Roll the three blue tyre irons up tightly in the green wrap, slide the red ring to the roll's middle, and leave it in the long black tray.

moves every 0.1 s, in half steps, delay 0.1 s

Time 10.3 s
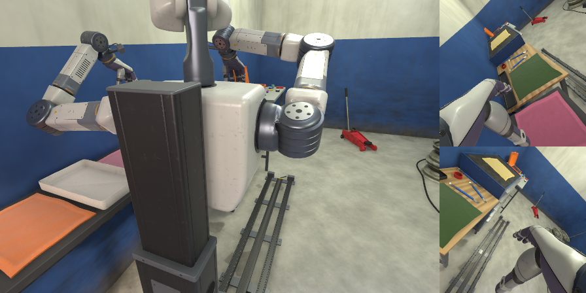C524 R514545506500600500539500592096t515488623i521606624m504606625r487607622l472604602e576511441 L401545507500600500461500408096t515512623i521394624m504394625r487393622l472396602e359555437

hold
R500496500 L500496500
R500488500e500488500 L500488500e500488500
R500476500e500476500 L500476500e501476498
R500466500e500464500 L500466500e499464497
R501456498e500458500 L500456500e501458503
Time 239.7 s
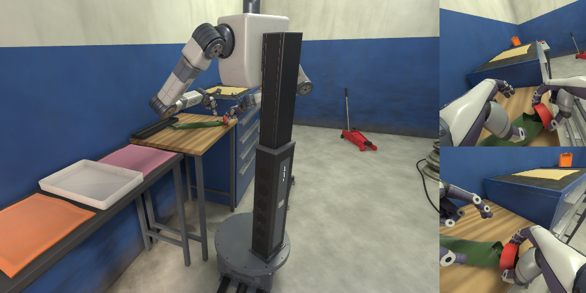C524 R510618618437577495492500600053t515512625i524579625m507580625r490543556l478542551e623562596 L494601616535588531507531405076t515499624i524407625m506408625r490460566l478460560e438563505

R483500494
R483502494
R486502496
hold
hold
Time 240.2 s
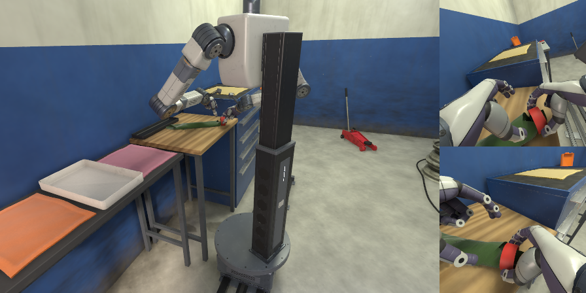C524 R506618617437577495492500600053t515512625i524579625m507580625r490543556l478542551e620565595 L494601615535588531508531405076t515499624i524407625m506408625r490460566l478460560e438563505

hold
L499520502487500499500t500506500i500494500m500494500
L498538504473500496500
L497546505466500497500
L498546504468500498500e492472549
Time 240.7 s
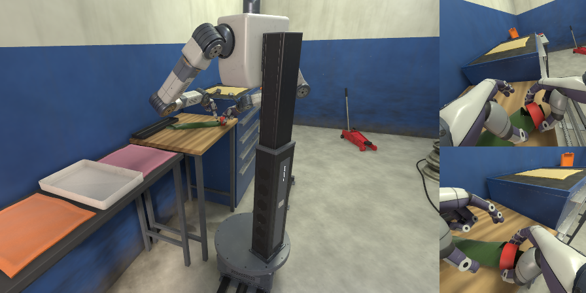C524 R506618617437577495492500600053t515512625i524579625m507580625r490543556l478542551e620565594 L494608615536591518508516402087t515505624i524402625m506402625r490460566l478460560e437560511

L499544502472500498500e497478543
L497540501478500499500
L497536501487500500500
L500534500
L500532500
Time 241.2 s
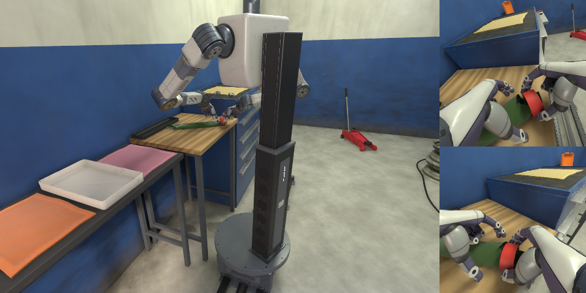C524 R506618617437577495492500600053t515512625i524579625m507580625r490543556l478542551e620565594 L493619615537593503508500400088t515505624i524402625m506402625r490460566l478460560e438558518

L500532500
L500520500
hold
hold
hold
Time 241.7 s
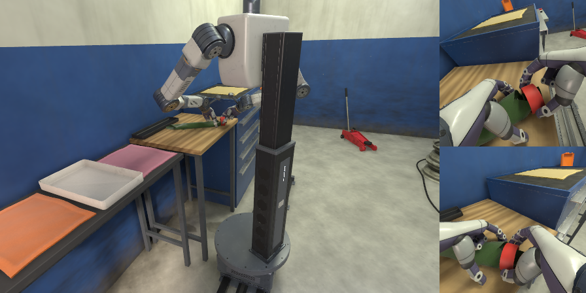C524 R506618617437577495492500600053t515512625i524579625m507580625r490543556l478542551e620565595 L494622615537593503508500400088t515505624i524402625m506402625r490460566l478460560e440559518

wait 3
Lt500497500i500503500m500502500
Lt500487500i500513500m500512500
Li500513500
Lt500488500i500512500m500512500
Lt500488500i500513500m500512500
Lt500488500i500512500m500512500
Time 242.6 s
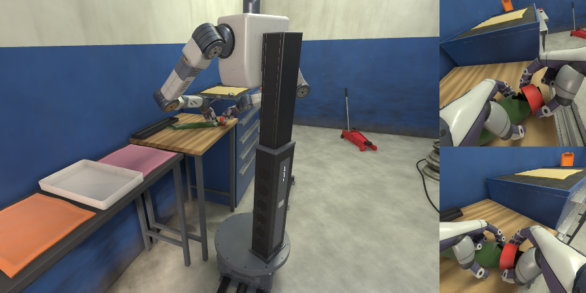C524 R506618617437577495492500600053t515512625i524579625m507580625r490543556l478542551e620565595 L493622615537593503508500400059t515490624i524417625m506415625r490460566l478460560e440559518

Lt500490500i500512500m500512500
Lt500491500i500511500m500512500
Lt500491500i500505500m500511500
Lt500491500i500504500m500503500
Lt501494499i499503500m499504499r500500499
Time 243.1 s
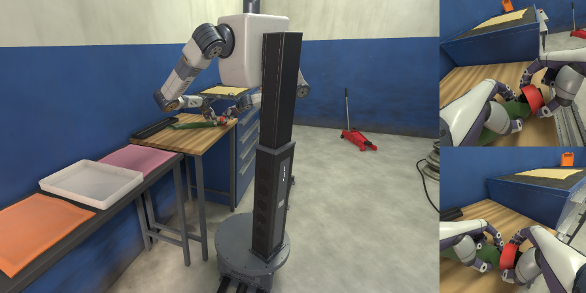C524 R506618617437577495492500600053t515512625i524579625m507580625r490543556l478542551e620565595 L493622615537593503508500400034t515480625i524433625m507428626r490460566l478460560e439559518

Lt501490498i499506499m499508498r500500497l501500498
hold
Lr500500497l501500497
Li500502500r500500497
Lt500493499i500503500m500505499l500500498
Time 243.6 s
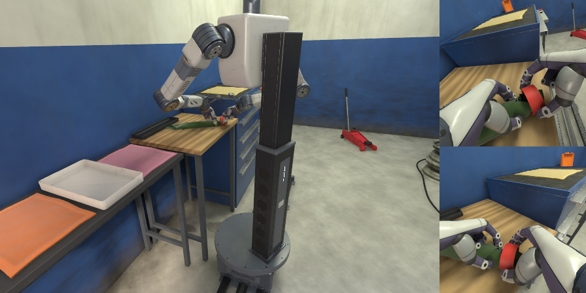C524 R506618617437577495492500600053t515512625i524579625m507580625r490543556l478542551e620565595 L493622615537593503508500400022t516473624i523438625m506433625r490460562l479460557e439559518

Lt500494499m500505499r500499498l500500498
Lt500493499i500504499m500505499r500499498l500499498
Lt500493498m500505499r500499498l500499498
Rt502522497i499489499m499489498 Lt500497500r500499498l500499498
Lt500499500i500501500m500502500
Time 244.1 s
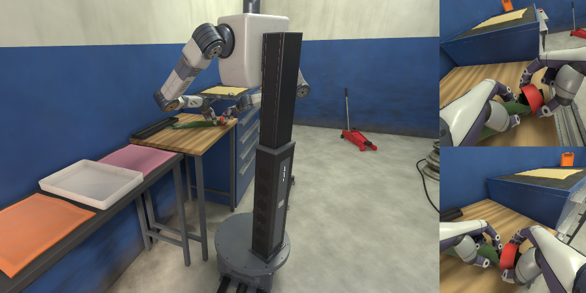C524 R506618617437577495492500600053t515512625i524579625m507580625r490543556l478542551e620565595 L493622615537593503508500400013t515468623i524442624m507438624r490459559l478459553e440559518

Lt500501500
Lm500500501r500500501l500501501
Lt500502501i500499501r500501503l501501503
Li500499501r500501504l501501504
Lr500501504l500501504
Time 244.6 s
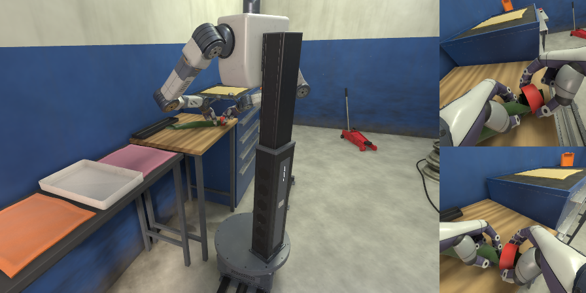C524 R506618617437577495492500600053t516512625i524579625m506579625r490543556l478542551e620565595 L493622615537593503508500400017t514471624i524441625m507438625r490459560l479460555e440559518

Lt501498500i500501500r500500503
Lm500501500
Li500501500r500500502
Li500501500
Ll501500501
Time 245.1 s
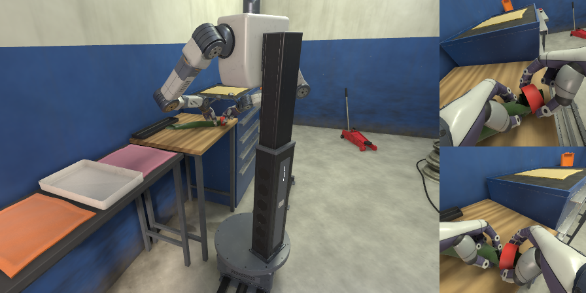C524 R506618617437577495492500600053t516512625i524579625m506579625r490543556l478542551e620565595 L493622615537593503508500400017t515472625i524442625m507438625r491460564l478461558e440559518

Lm500501500
hold
hold
hold
hold
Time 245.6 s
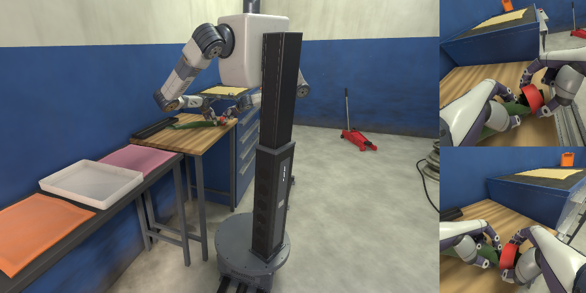C524 R506618617437577495492500600053t516512625i524579625m506579625r490543556l478542551e620565595 L493622615537593503508500400017t515472625i524442625m507438625r491460565l479461559e439559518

hold
Rt500522497m500490498
hold
hold
hold
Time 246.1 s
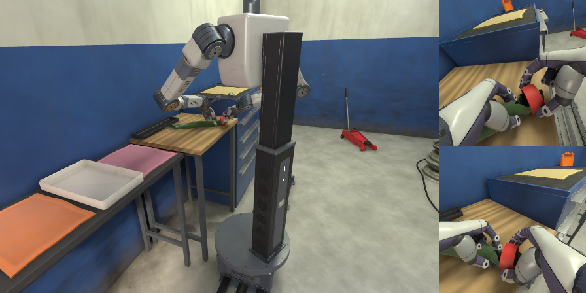C524 R506618617437577495492500600053t515512625i524579625m507580625r490543556l478542551e620565595 L493622615537593503508500400017t515472625i524442625m507438625r491460565l479461559e439559518

hold
hold
hold
hold
hold
